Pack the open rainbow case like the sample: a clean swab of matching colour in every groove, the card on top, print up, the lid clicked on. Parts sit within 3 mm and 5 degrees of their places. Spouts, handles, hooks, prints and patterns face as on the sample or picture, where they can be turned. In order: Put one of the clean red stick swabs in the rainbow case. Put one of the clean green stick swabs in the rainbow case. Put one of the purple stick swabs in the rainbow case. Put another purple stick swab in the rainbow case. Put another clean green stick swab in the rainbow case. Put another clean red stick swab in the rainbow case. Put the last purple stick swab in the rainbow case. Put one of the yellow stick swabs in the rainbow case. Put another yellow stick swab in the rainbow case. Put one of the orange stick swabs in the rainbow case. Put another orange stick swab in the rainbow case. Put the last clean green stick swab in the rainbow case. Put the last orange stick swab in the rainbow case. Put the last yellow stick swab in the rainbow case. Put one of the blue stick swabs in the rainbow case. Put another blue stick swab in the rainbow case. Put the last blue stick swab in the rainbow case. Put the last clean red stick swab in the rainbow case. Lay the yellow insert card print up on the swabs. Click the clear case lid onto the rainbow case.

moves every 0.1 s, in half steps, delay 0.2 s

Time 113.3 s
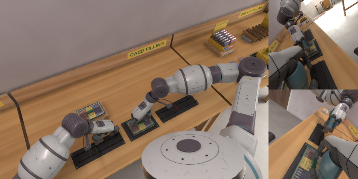C552 R518743384500600499413500450020t524530633i526585635m509555579e648665413 L474735356501600498418500443022t524472634i525412635m509446593e388703254

R500510500
R500512500
R500514500e499498504
R500518500
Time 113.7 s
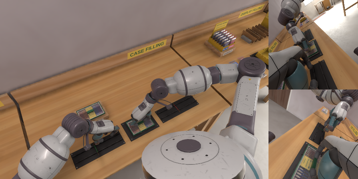C552 R518745384500600499413500451020t524530633i526585635m509555579e648666413 L474735356501600498418500443022t524472634i525412635m509446593e388703254

R502524501
R502530501
hold
hold
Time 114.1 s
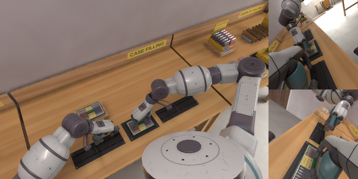C552 R518746384500600499413499451020t525530633i526585634m509555579e648666413 L474735356501600498418500443022t524472634i525412635m509446593e388703254

hold
R500520500
R500514500
R500506500
R500500500t500507499i501492499
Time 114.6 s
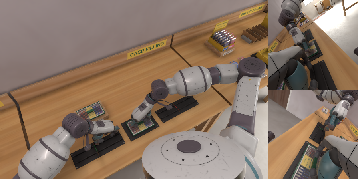C552 R518746384500600499413499451020t525530632i526585633m509555579e648666413 L474735356501600498418500443022t524472634i525412635m509446593e388703254

R500500500t500502499i500497499
Rt500500499i500500499
Rt500499499i500501499
Rt500498500
R500500500t500498500i500501500
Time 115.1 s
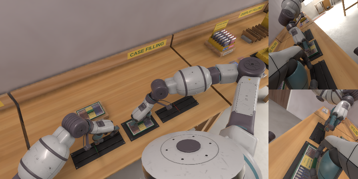C552 R518746384500600499413499450021t525530633i525587634m509555579e648666413 L474735356501600498418500443022t524472634i525412635m509446593e388703254

Rt500496500i500503500
Rt500496500i500504500
hold
Rt500499500i500501500
R500498500
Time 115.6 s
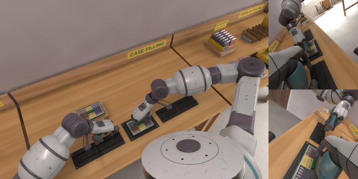C552 R518746384500600499413500450027t524525632i526590634m509555579e648666413 L474735356501600498418500443022t524472634i525412635m509446593e388703254

R500492500
R500486500m500499505
R500480500t500500501i499501501m500500507
R502474501m500501509e506484495
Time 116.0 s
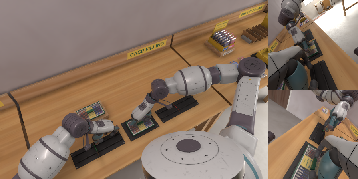C552 R518745384500600499413499450028t524524632i525591634m509555579e648666413 L474735356501600498418500443022t524472634i525412635m509446593e388703254

R512460508m500500508
R525446516m500499506
R546448528m499499504
R564462537e570508460
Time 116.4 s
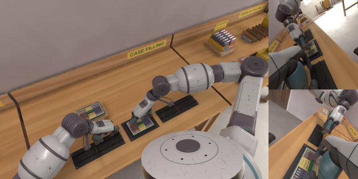C552 R520738385500600499413499451029t524524633i525592635m509555590e650664412 L474735356501600498418500443022t524472634i525412635m509446593e388703254

R578482546m500500501e579516452
R582494549e570522452
R580504548e566528453
R573506544e557522456
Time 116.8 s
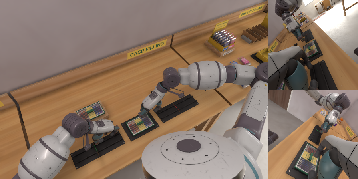C552 R533731393499600499413499451028t524524633i525592635m508554592e664665403 L474735356501600498418500443022t524472634i525412635m509446593e388703254

R557512533
R538510521
R518508511
hold
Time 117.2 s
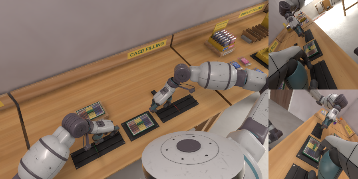C552 R547732401499600499413499451028t524524633i525592635m509554592e676670394 L474735356501600498418500443022t524472634i525412635m509446593e388703254

hold
hold
hold
hold
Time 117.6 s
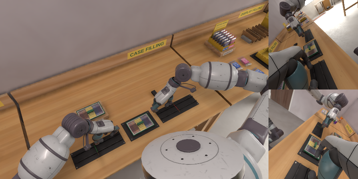C552 R548733402500600499413499450028t524524633i525592635m509554592e677671393 L474735356501600498418500443022t524472634i525412635m509446593e388703254

hold
hold
hold
hold
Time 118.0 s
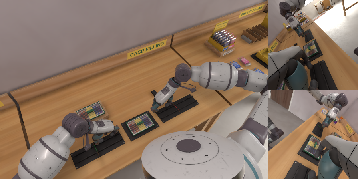C552 R548733402500600499413500450028t524524633i525592635m509554592e677671393 L474735356501600498418500443022t524472634i525412635m509446593e388703254

hold
hold
hold
hold
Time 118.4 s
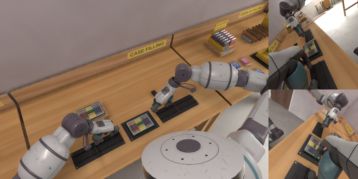C552 R548733402500600499413500450028t524524633i525592635m509554592e677671393 L474735356501600498418500443022t524472634i525412635m509446593e388703254

done
